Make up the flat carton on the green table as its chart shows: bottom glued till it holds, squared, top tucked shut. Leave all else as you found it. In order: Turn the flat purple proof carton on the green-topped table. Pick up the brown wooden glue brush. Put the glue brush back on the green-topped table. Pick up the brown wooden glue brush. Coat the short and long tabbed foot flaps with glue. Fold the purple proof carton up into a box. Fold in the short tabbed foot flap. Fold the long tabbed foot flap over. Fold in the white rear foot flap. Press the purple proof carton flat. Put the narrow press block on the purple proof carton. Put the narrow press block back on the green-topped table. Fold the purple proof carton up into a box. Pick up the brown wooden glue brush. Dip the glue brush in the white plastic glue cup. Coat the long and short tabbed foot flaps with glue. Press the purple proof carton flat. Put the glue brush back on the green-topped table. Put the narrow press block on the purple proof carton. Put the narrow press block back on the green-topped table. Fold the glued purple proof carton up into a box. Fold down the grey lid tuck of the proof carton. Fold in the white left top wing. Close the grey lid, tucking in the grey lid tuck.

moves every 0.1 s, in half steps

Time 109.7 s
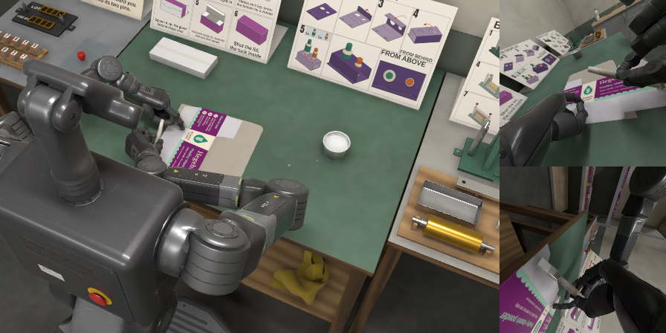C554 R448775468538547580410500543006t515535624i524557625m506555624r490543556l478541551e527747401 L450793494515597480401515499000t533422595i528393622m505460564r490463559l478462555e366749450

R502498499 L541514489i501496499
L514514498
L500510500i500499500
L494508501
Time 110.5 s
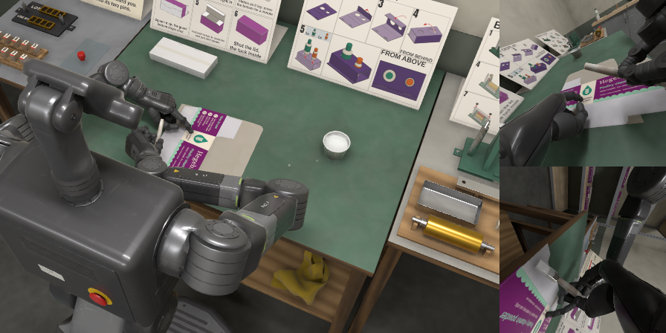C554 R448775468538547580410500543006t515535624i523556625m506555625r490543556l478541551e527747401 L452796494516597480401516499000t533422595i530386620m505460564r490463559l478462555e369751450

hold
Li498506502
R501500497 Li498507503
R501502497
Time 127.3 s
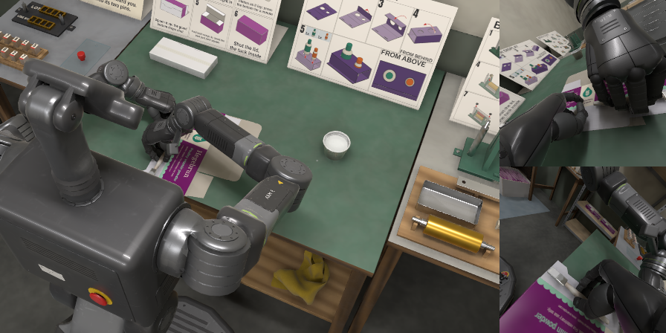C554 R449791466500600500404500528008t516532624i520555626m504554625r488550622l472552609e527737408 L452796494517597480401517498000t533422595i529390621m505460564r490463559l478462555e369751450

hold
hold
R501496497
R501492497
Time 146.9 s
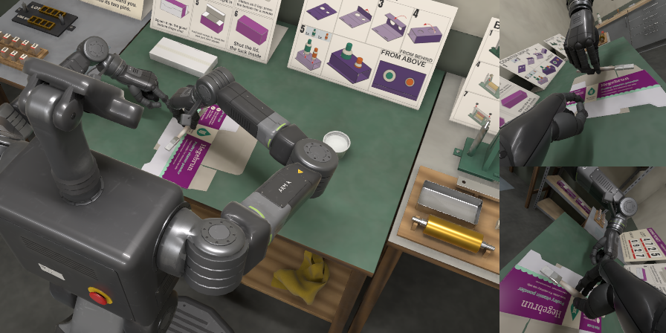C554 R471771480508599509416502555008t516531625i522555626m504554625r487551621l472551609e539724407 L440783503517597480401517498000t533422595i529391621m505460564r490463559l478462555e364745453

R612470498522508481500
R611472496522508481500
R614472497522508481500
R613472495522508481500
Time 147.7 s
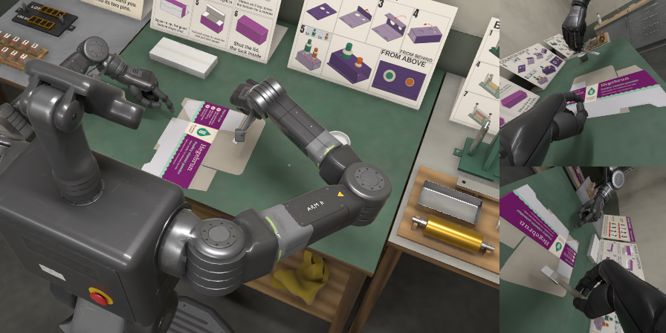C554 R515761480534587535423505564008t516531625i522555626m504554625r487551621l472551609e561716387 L440783503517597480401517498000t533422595i529391621m505460564r490463559l478462555e364746452

R609476492524508480500
R607478491522508481500
R607478491522508481500
R607480491524510480500
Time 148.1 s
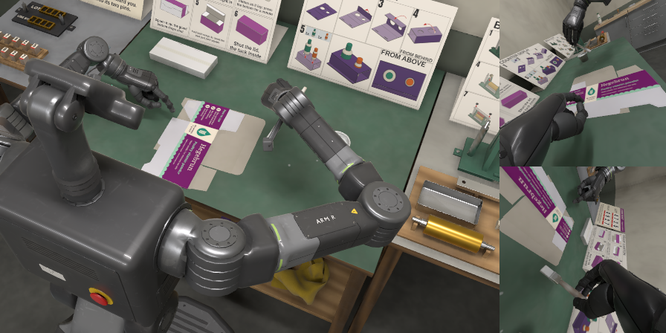C554 R536756479547576545428504569008t516531625i522555626m504554625r487551621l472551609e568715375 L440783503517597480401517498000t533422595i529391621m505460564r490463559l478462555e364745453

R606482490524508480500
R604482490522508481500
R606482490522508481500e515496448
R604484490524510480500e513496452
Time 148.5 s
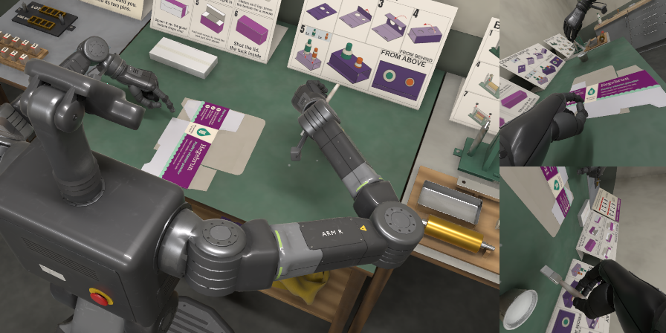C554 R556753478558562552432502573008t516531625i522555626m504554625r487551621l472551609e571715364 L440783503517597480401517498000t533422595i529391621m505460564r490463559l478462555e364745453

R601488490524508480500e509504454
R591498490520508482500
R575514491516506483500
R544532495511504490500t500517495m500498499
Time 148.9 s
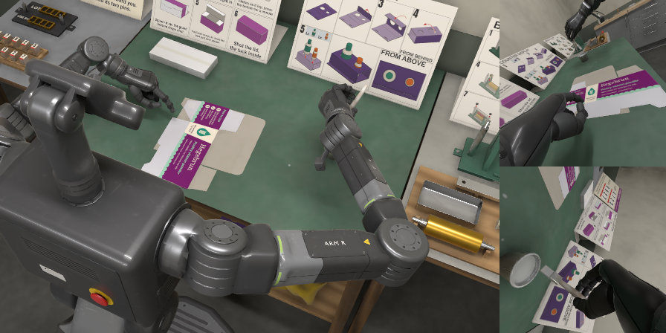C554 R573753477567548556436500577008t516531625i522555626m504554625r487551621l472551609e572717357 L441783503517597480401517498000t533422595i529391621m505460564r490463559l478462555e364745453

R518546496
R502534499
R497516499
hold
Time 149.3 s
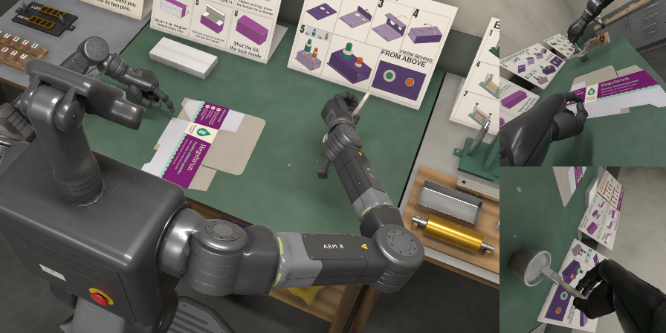C554 R574759477568547556436500577008t515531625i522555626m504554625r487551621l472551609e571721356 L441783503517597480401517498000t533422595i529391621m505460564r490463559l478462555e364745453

hold
hold
R499498498
hold
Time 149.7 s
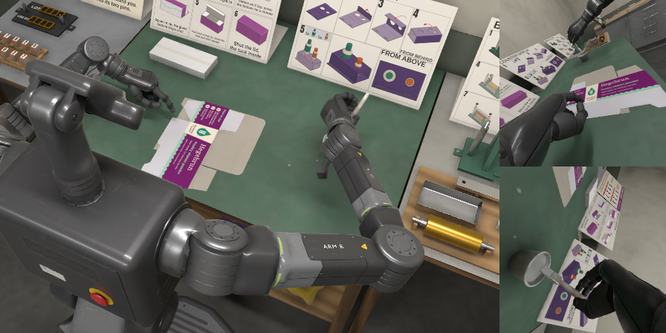C554 R574759476568547556436500577008t515531625i522555626m504554625r487551621l472551609e571722356 L441783503517597480401517498000t533422595i529391621m505460564r490463559l478462555e364745453

R497498499
hold
R497496499
hold
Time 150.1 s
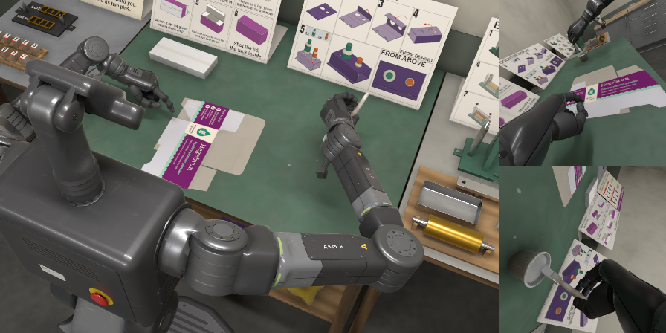C554 R574759477568547556436500577008t515531625i522555626m504554625r487551621l472551609e571722356 L441783503517597480401517498000t533422595i529391621m505460564r490463559l478462555e364745453

hold
R499518498 L499528498
R499536498 L499554498e508512494
R499544498 L499560498
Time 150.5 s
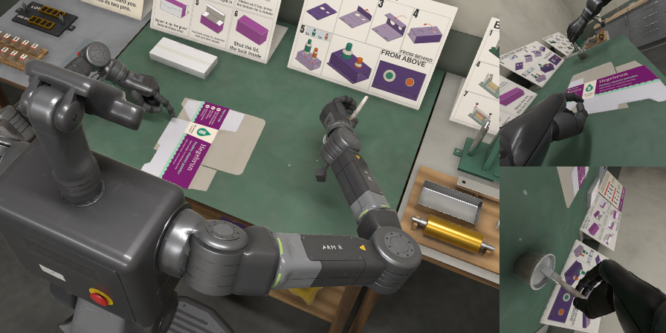C554 R574763477568547556436500577008t515531625i522555626m504554625r487551621l472551609e570724356 L440790503517597480401517498000t533422595i529391621m505460564r490463559l478462555e365747452

R500532500 L499538498
R499526498 L501524497
R499524498 L498518496
R499518498 L496514500
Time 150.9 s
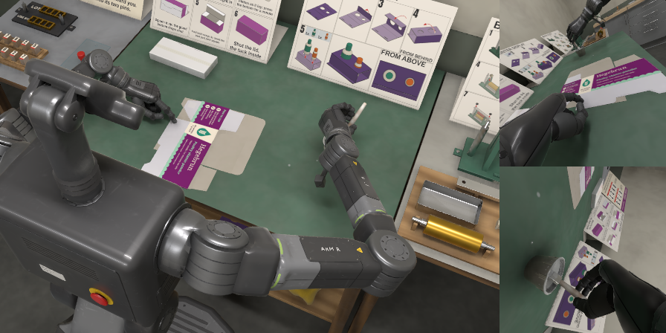C554 R574769477568547556436500577008t515531625i522555626m504554625r487551621l472551609e569727356 L440795502517597480401517498000t533422595i529391621m505460564r490463559l478462555e366748451

R500506500 L492512502
R503498501 L493508503
L492508502
R503496501 L494506501
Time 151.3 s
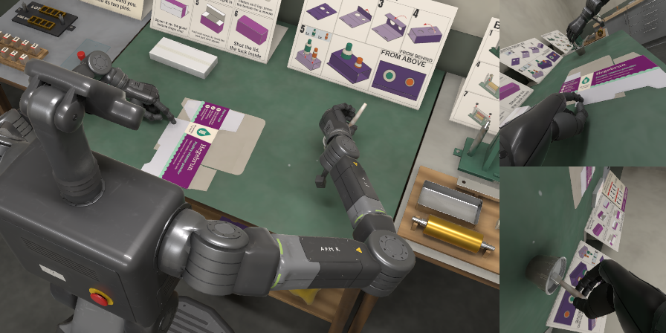C554 R575769477568547556436500577008t515531625i522555626m504554625r487551621l472551609e569728357 L439797503517596480402517499000t533422595i530388620m505460564r490463559l478462555e367749451

R501496502 Li498502501
R500484500 L497502499
R496472497 Li497504502
R496464495 Li497505502
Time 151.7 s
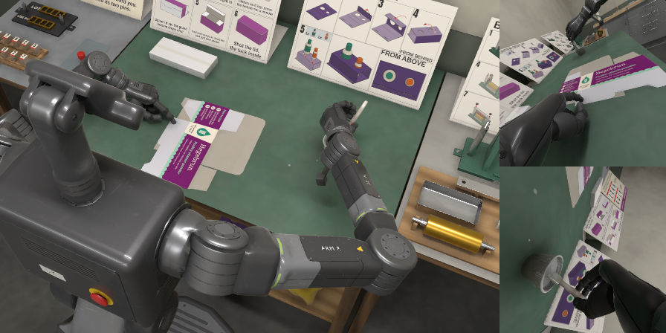C554 R575766477568547556436500577008t515531625i522555626m504554625r487551621l472551609e569727357 L439797503518596480402518499000t533422595i530387620m505460564r490463559l478462555e367749451

R496462495 Li497506502
R496462497
R496464497 Li497506502
R496476497 Li497506503
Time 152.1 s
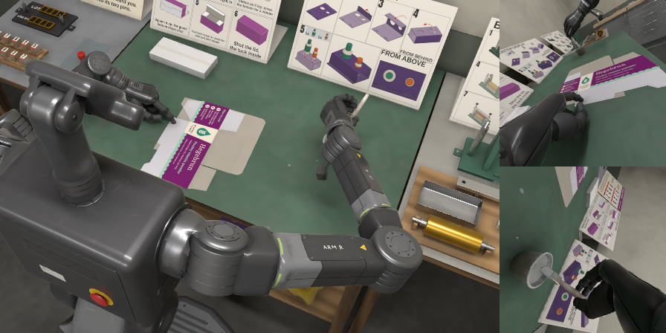C554 R574760477568547556436500577008t515531625i522555626m504554625r487551621l472551609e571723356 L439797503518596480402518499000t533422595i529388620m505460564r490463559l478462555e367749451

Li497507503
hold
hold
hold
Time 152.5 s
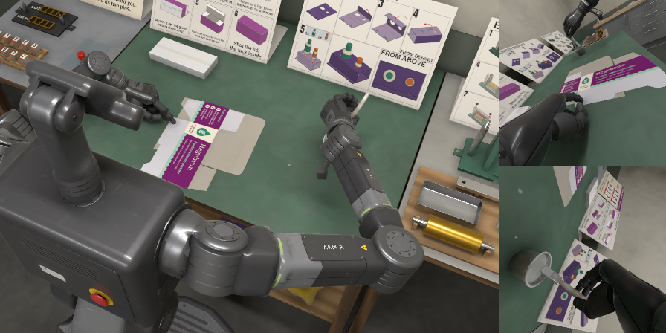C554 R574759476568547556436500577008t515531625i522555626m504554625r487551621l472551609e571722356 L439797503518596480402518499000t533422595i529389621m505460564r490463559l478462555e367749451

R496492500 Li497507502
R477468498500496496500 Li497508502
R454446495502490490500
R421452493501484484500
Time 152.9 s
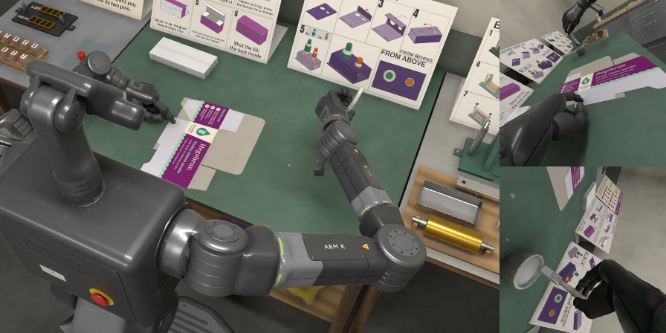C554 R569753476567544559433502574008t515531625i522555626m504554625r487551621l472551609e572720356 L439797503518596480402518499000t533422595i529390621m505460564r490463559l478462555e367749451

R397478489501480479500 Li497508503
R383496487502476477500
R380500486502474477500e493518512
R380502484503474479500i499489496m500499500e491516518
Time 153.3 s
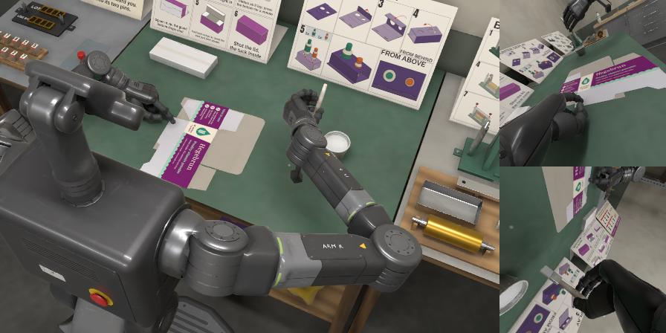C554 R547752474563534570423512563008t515531625i522555626m504554625r487551621l472551609e571723357 L439797503518596480402518499000t533422595i528390621m505460564r490463559l478462555e367749451

R382502485503476479500
R383504482502476477500
R383506482502476477500
R382506481502476477500
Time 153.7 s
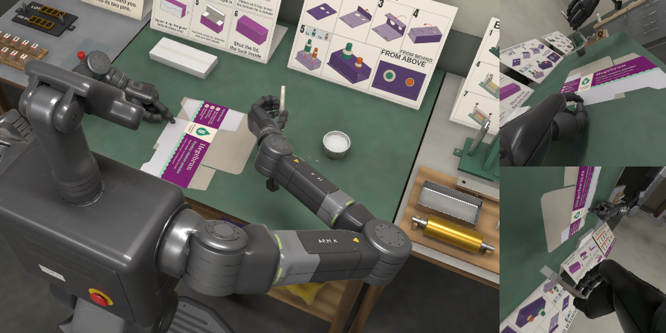C554 R524752471555523580417523551009t515532625i522555626m504555626r487551621l472551609e568727362 L439797503518596480402518499000t533422595i528390621m505460564r490463559l478462555e367749451

R382506481503474479500
R384506480502474477500 Li498507503
R386508479502474477500e473522550
R385508477502476477500e468522555
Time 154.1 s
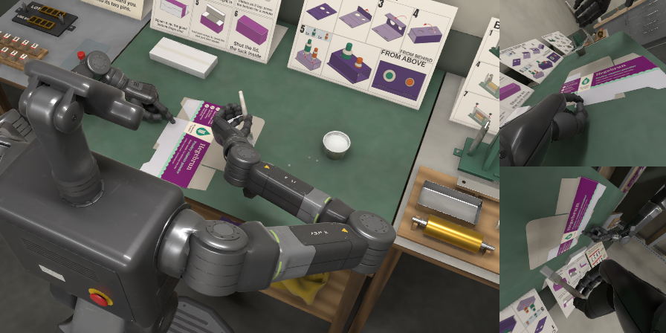C554 R502753468544514589414535537009t515532625i522555626m504555626r487551621l472551609e564732370 L439797503518596480402518499000t533422595i528390622m505460564r490463559l478462555e367749451

R385510477502476477500t501516495m500497498e463522557 Li499506502
R385510477502476477500e459522559
R385512477502474477500e454522562
R386510474502474477500e450522562
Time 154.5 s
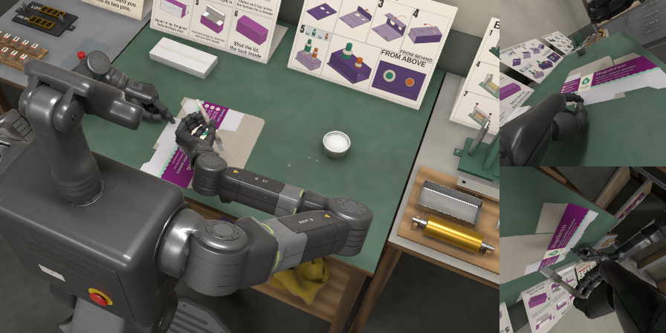C554 R479756464531507595415548524008t515532625i522555626m504555625r487551621l472551609e556736381 L439797503518596480402518498000t533422595i529390622m505460564r490463559l478462555e367749451

R389510475503474479500e445518562
R388512474503474479500
R389516475503476479500 Li498506501
R389520475502480481500
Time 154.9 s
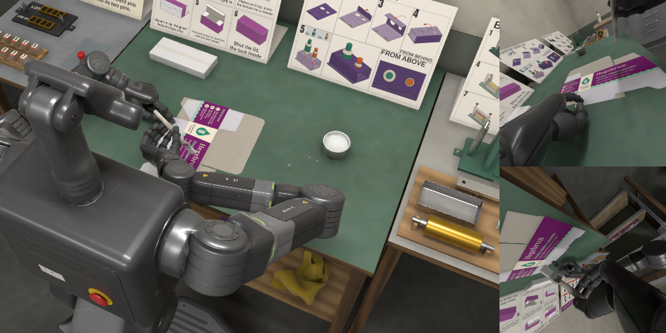C554 R457758460516501599421560512008t515532625i522555626m504555625r487551621l472551609e544740393 L439797503518596480402518498000t533422595i529390621m505460564r490463559l478462555e367749451

R390524477501484484500
R389530482500490491500 Li498507502
R391536485500494496500 Li498508503
R411540489e416534518
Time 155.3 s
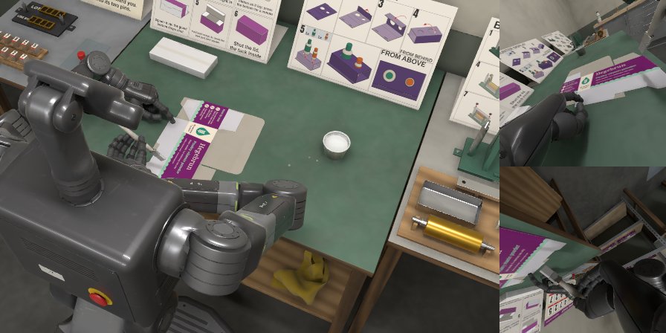C554 R436764457510500600424564507008t515532625i522555626m504555625r487551621l472551609e527747401 L439797503518596480402518499000t533422595i529390621m505460564r490463559l478462555e367749451

R438542492
R471544496
R490542498
R501528497
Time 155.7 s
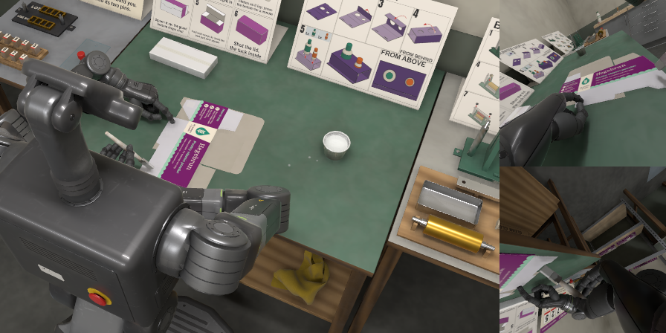C554 R430773456510500600424564507008t515532625i522555626m504555625r487551621l472551609e519752401 L439797503518596480402518498000t533422595i529390621m505460564r490463559l478462555e367749451

hold
hold
hold
Ri498488495m500498499r501497499
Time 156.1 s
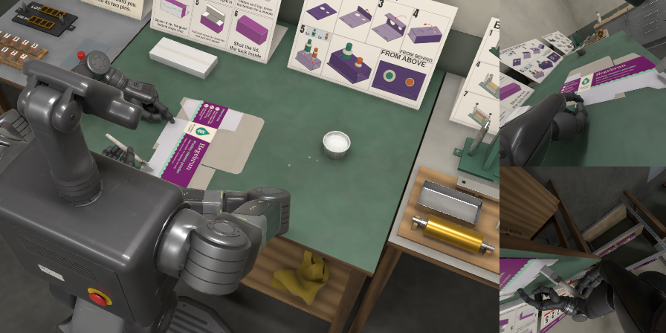C554 R430773456509500600424564507008t515532625i522555626m504555625r487551621l472551609e519752400 L439797503518596480402518498000t533422595i529391621m505460564r490463559l478462555e367749451

hold
R503498501
hold
Li498506503
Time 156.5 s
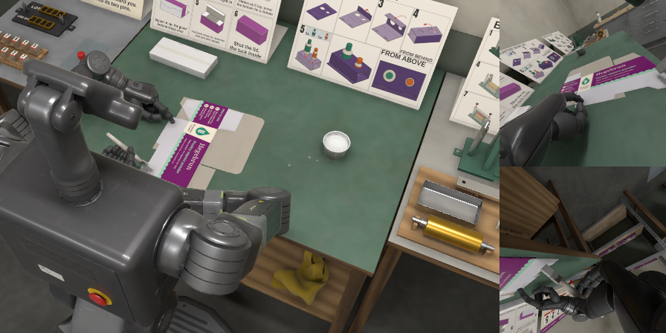C554 R430773456509500600424564507008t515532625i521555626m504555625r488550621l472551609e519752400 L439797503518596480402518498000t533422595i529391621m505460564r490463559l478462555e367749451

hold
hold
hold
Li498507502
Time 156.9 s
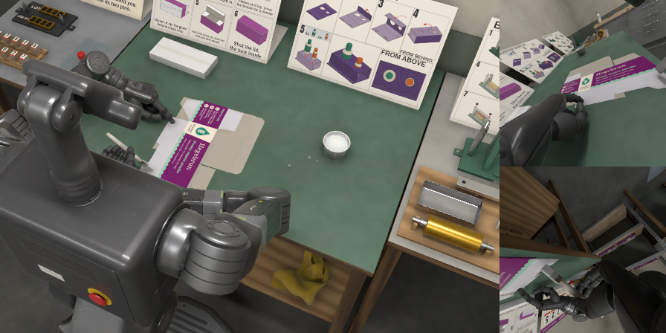C554 R430773456509500600424564507008t515532625i521555626m504555625r488550621l472551609e519752400 L439796503518596480402518498000t533422595i529390622m505460564r490463559l478462555e367749451

hold
hold
R503500505 Li499505501
R504500509
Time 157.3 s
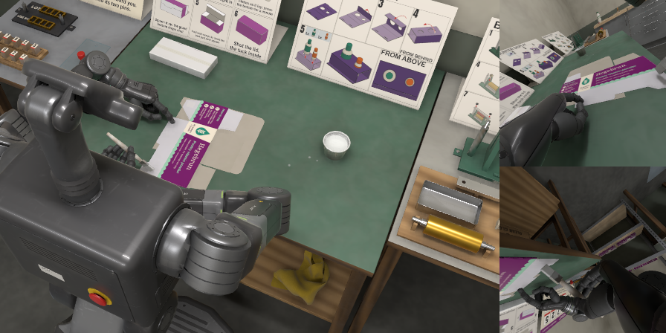C554 R430774457509500600424564507008t515532625i521555626m504555625r488550621l472551609e519752400 L439797503518596480402518498000t533422595i529390621m505460564r490463559l478462555e367749451

R504502509
R502504504
R500506500r500499500 Li498506502
R501506497
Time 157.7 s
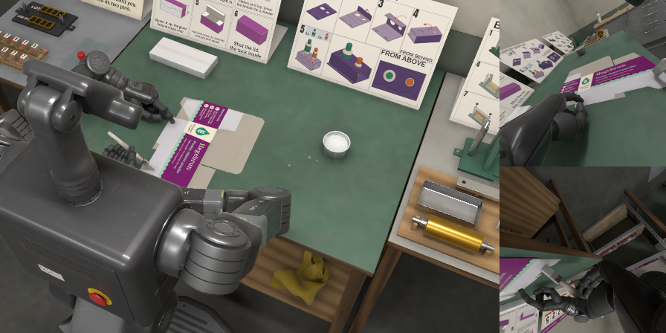C554 R430775458509500600424564507008t515532625i521555626m504555625r488551622l472551609e519752400 L439797503518596480402518498000t533422595i529390621m505460564r490463559l478462555e367749451

R501504497
R502504499
R500502500
R498502501
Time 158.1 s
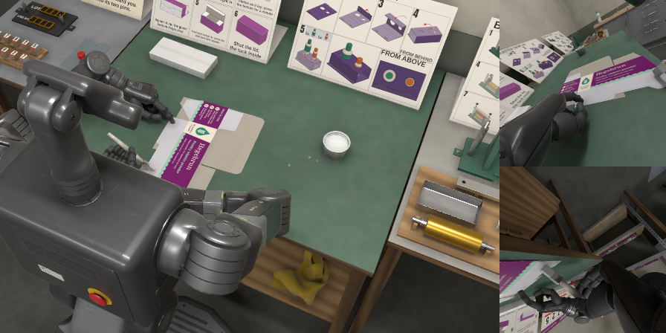C554 R430775458509500600424564507008t515532625i521555626m504555625r488551622l472551609e519752400 L439797503518596480402518498000t533422595i529390621m505460564r490463559l478462555e367749451

R498500501
R498500501
R496498502
Rr500497499
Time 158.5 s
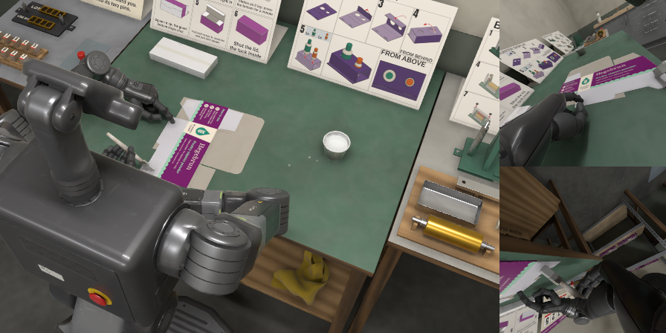C554 R430776458509500600424564507008t515532625i521555626m504555625r488551622l472551609e518752400 L439797503518596480402518498000t533422595i529390621m505460564r490463559l478462555e367749451

R496498500 Li498506503
hold
R496498500
R496498502 Li499505502
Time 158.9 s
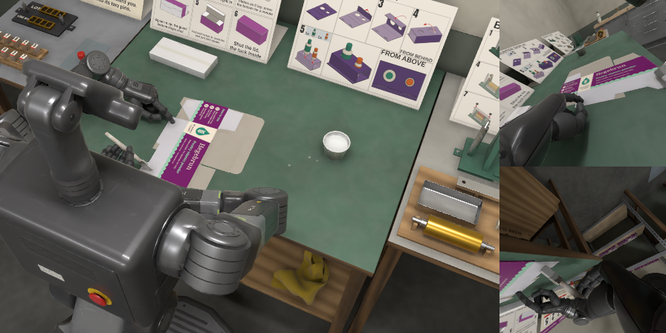C554 R429776458509500600424564507008t515531625i521555626m504555625r487551622l472551609e518753400 L439796503518596480402518498000t533422595i529390622m505460564r490463559l478462555e367749451

Li499506502
R500500500
hold
hold
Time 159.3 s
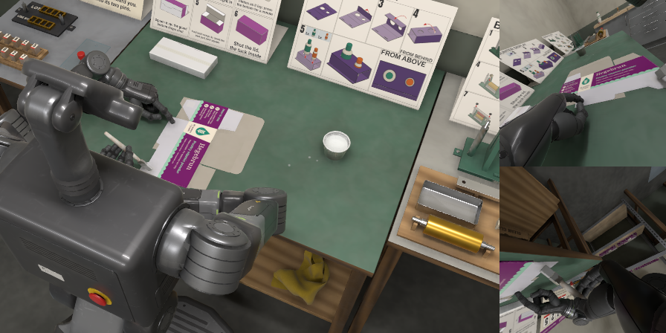C554 R428776458509500600424564507008t515531625i521555626m504555625r487551622l472551609e517753400 L439797503518596480402518498000t533422595i529390622m505460564r490463559l478462555e367749451

Li498505501
hold
R500498500
R498498501
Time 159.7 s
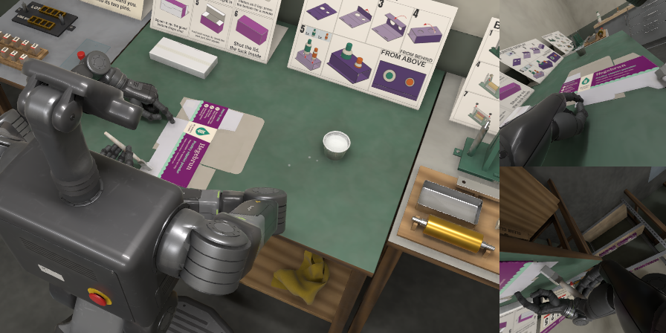C554 R428776459509500600424564507008t515531625i521555626m504555625r487551622l472551609e517753400 L439797503518596480402518498000t533422595i529390621m505460564r490463559l478462555e367749451

R496498502m500499500r501496498
hold
R496500500
hold
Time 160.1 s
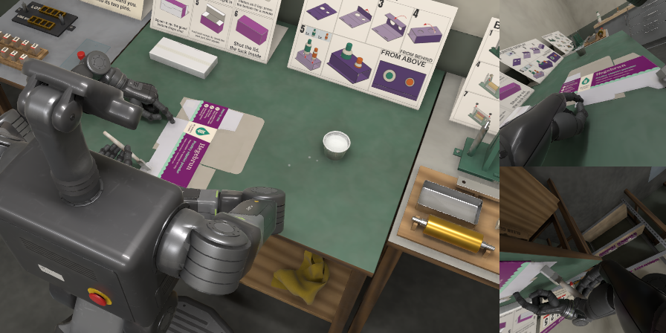C554 R427776459509500600424564507009t515531625i521555626m504555626r488550621l472551609e516753400 L439797503518596480402518498000t533422595i529390621m505460564r490463559l478462555e367749451

R496498500t502516495r500498499
R496498502
R496498502
R496498502
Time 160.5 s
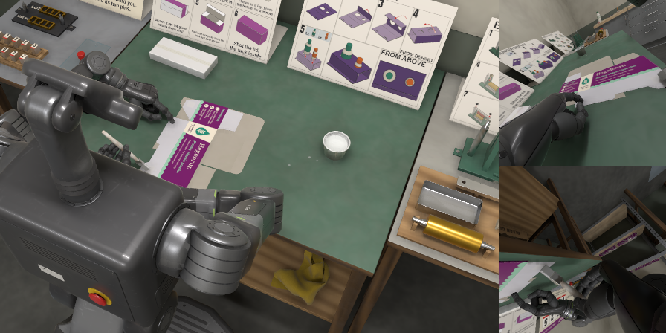C554 R426776459509500600424564507009t515531625i521555626m504555626r487550621l472551609e515753401 L439797503518596480402518498000t533422595i529390621m505460564r490463559l478462555e367749451

R497498499
hold
hold
hold
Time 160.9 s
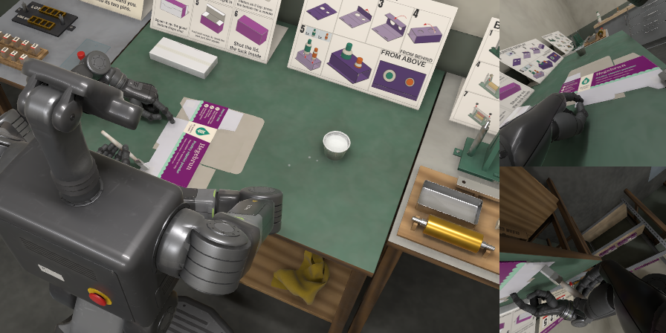C554 R426776459509500600424564507009t515531625i521555626m504555626r487550621l472551609e515753401 L439797503518596480402518498000t533422595i529390621m505460564r490463559l478462555e367749451

hold
hold
hold
hold
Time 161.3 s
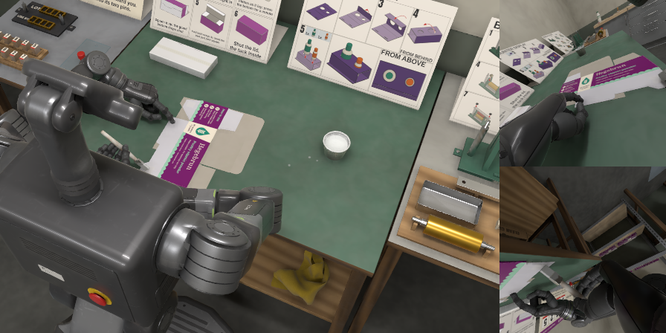C554 R426776459509500600424564507009t515531625i521555626m504555626r487550621l472551609e515753401 L439797503518596480402518498000t533422595i529390621m505460564r490463559l478462555e367749451

R500492500 Li499506503
R500486500
R498480501
R498480501
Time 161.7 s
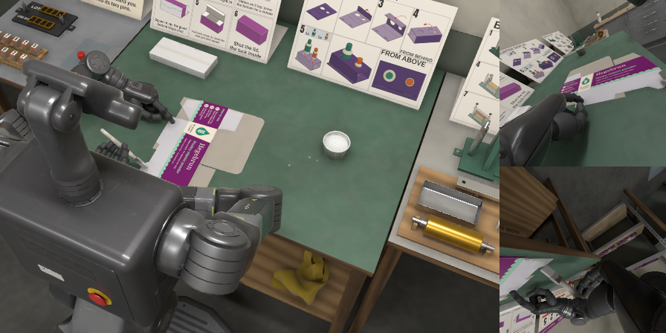C554 R426774459509500600424564507009t515532625i521555626m504555626r487550621l472551609e515752401 L439797503518596480402518498000t533422595i529390622m505460564r490463559l478462555e367749451

R492476502e488502503
R485470505e480512496
R481466507e472522489
R481466507e470522488 Li498506501
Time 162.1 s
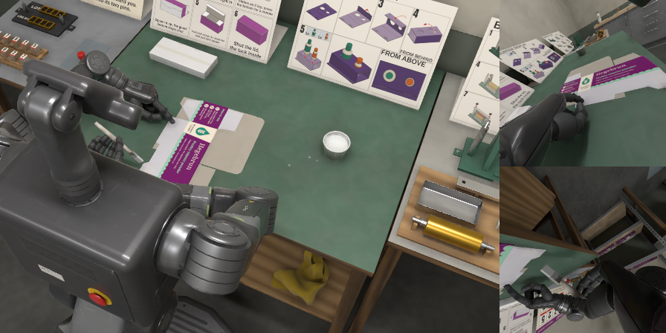C554 R423768461509500600424564507009t515532625i521555626m504555626r487550621l472551609e512754401 L439797503518596480402518498000t533422595i529390622m505460564r490463559l478462555e367749451

R488478503e479514492
Re489506496 Li498505501
R500498500
Rm500498499
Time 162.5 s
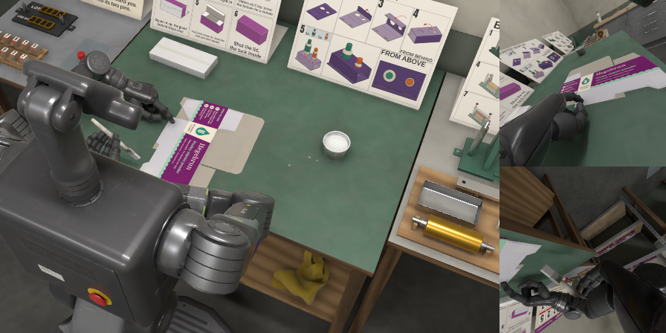C554 R421766461509500600424564507009t515532625i521555626m504555626r487550621l472551609e509756400 L439797503518596480402518498000t533422595i529390621m505460564r490463559l478462555e367749451

hold
L501500497
L501496497
L499480498
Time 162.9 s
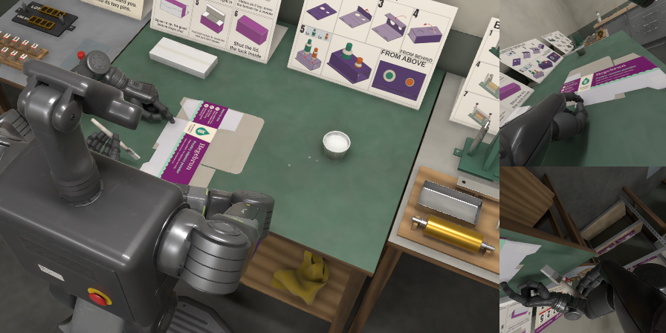C554 R421767461509500600424564507008t515532625i521555626m503555625r487550621l472551609e509756400 L439796503518596480402518498000t533422595i528391621m505460564r490463559l478462555e367749451

L494456501
L473438508i500502501
L443430520i501497499
R515496513e509502496 L416434529i501496499
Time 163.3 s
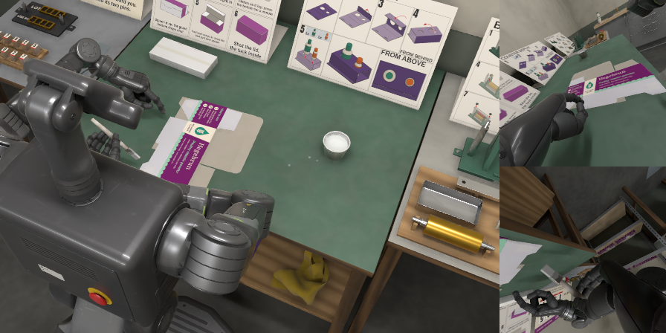C554 R421766461509500600424564507008t515532625i521555626m503555625r487550621l472551609e509756400 L432786506517597480401517498000t533422595i528393622m505460564r490463559l478462555e363745452

R540492543e529492500 L405434534i501496499
R562490570 L405436534
R571488584 L406436536
R568492587 L404436537
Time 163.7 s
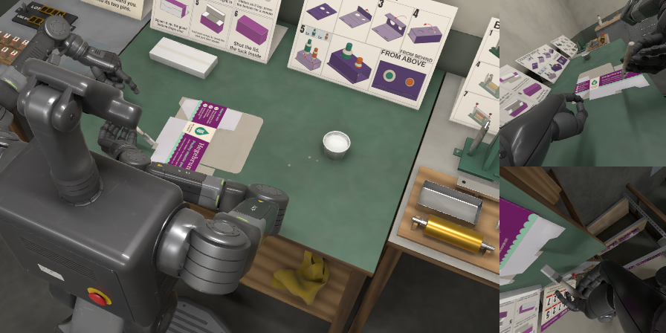C554 R432765475509500600424564507008t515532625i521555626m503555625r487550621l472551609e517752401 L413774513517597481402517498000t533422595i529390622m505460564r490463559l478462555e355737454

R562496588 L405436534
R556500591 L423448525
R553506592 L458468513
R551508593
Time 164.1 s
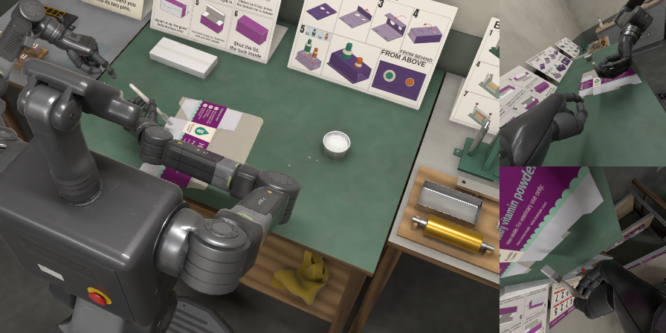C554 R443766492510500600424564507008t515532625i521555626m503555625r487550621l472551609e522746404 L401766518517597480402517498000t533422595i529390622m505460564r490463559l478462555e353731456

R551510593
R549510594
R549510594
R543510581
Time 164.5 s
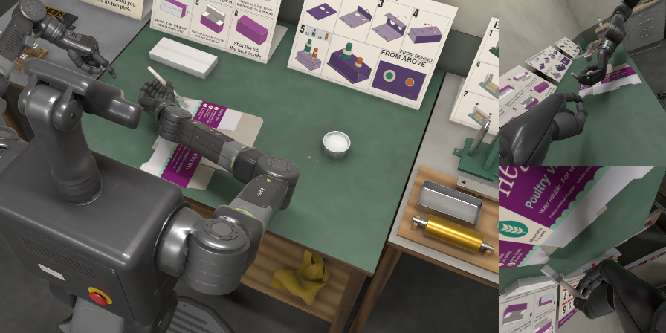C554 R452768511510500600424564507008t515532625i521555626m503555625r487550621l472551609e522739409 L401766518517597480401517499000t533422595i529390622m505460564r490463559l478462555e353731456

R532514558
R517520532
R506524513
R501522502
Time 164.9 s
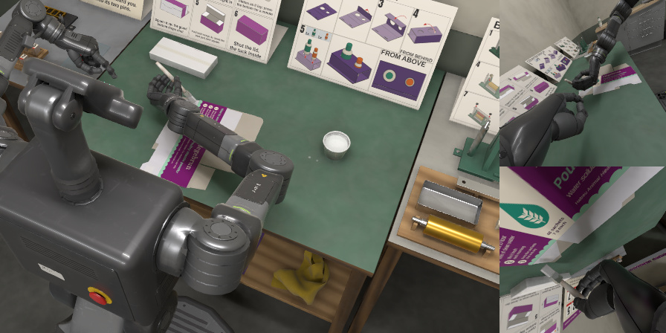C554 R455773518509500600424564507008t515532625i521555626m503555625r487550621l472551609e519737412 L401766518517597480401517498000t533422595i529390622m505460564r490463559l478462555e353731456

R501516497
R501508497
R500506496
R501504497
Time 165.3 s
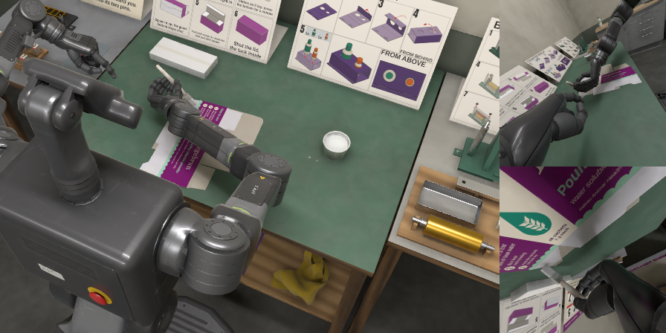C554 R455775517509500600423564507008t515532625i521555626m503555625r487550621l472551609e517739411 L401766518517597480401517498000t533422595i529390622m505460564r490463559l478462555e353731456

R501504497
R499502498
R497502499
R497500499
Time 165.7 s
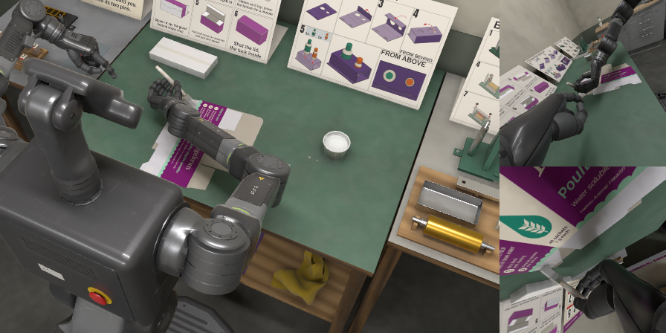C554 R455776518509500600424564507008t515531625i521555626m503555625r487550621l472551609e517740411 L401766518517597480401517498000t533422595i529390622m505460564r490463559l478462555e353731456

R496498500
R495498498
R493498499
R496498500
